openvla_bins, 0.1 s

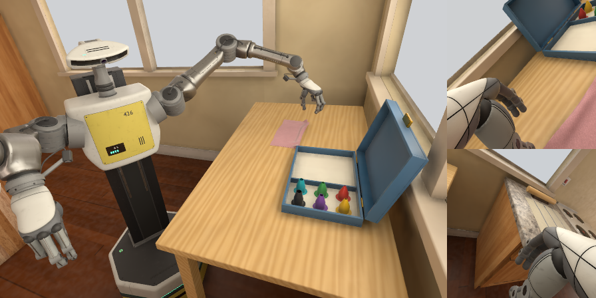R -344 217 542, 10 86 50, 54 38 -75, 36, tips 14 24 134, 25 77 135, 7 77 135, -11 43 72. L 436 -200 1242, 10 86 51, -73 -29 62, 53, tips 13 -17 134, 25 -85 136, 7 -85 135, -11 -43 71. Base. Camera 601, -9 -86 -51

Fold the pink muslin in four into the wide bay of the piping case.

128 128 128 128 128 128 90 128 128 128 128 128 128 128 128 128 128 128 128 124 130 126 130 140 135 132 128 128 128 128 128 128 128 128 128 128 128 128 128 128 128
